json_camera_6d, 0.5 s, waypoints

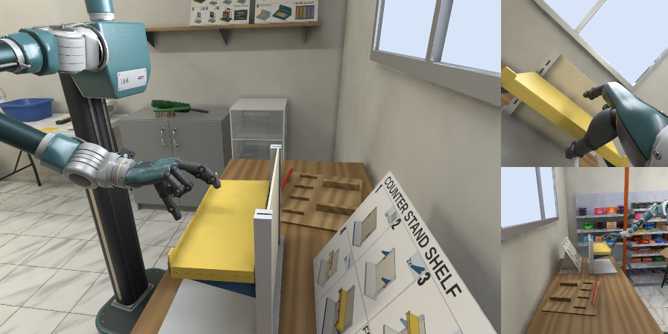R -115 66 629, 67 71 21, 74 -62 -28, 96, tips 15 -12 123, 23 102 126, 7 106 125, -10 40 68, -21 38 62. Base. Camera 541, -3 -92 -40
{"arm": {"position": [-0.115, 0.066, 0.629], "rotation": [0.069, -0.343, 0.937, 0.735, -0.617, -0.280], "gripper": 0.096, "thumb": [0.015, -0.012, 0.123], "index": [0.023, 0.102, 0.126], "middle": [0.007, 0.106, 0.125], "ring": [-0.010, 0.040, 0.068], "little": [-0.021, 0.038, 0.062]}, "base": [0.000, 0.000, 0.000]}

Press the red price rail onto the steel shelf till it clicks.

{"arm": {"position": [-0.115, 0.062, 0.640], "rotation": [0.068, -0.348, 0.935, 0.741, -0.610, -0.282], "gripper": 0.084, "thumb": [0.015, 0.002, 0.125], "index": [0.023, 0.096, 0.126], "middle": [0.007, 0.097, 0.125], "ring": [-0.010, 0.040, 0.066], "little": [-0.021, 0.039, 0.060]}, "base": [0.000, 0.000, 0.000]}
